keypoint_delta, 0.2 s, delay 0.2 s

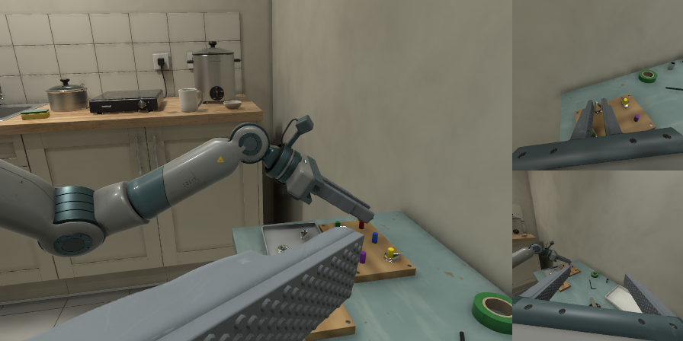R 77 74 53, 60 22 77, 78 6 -62, 128. L 199 303 599, 84 55 -3, -4 1 -100, 20. Camera 1172, -1 34 94, 100 2 0

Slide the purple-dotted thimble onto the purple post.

R500500499500500500500500500 L476510415502500520500500480
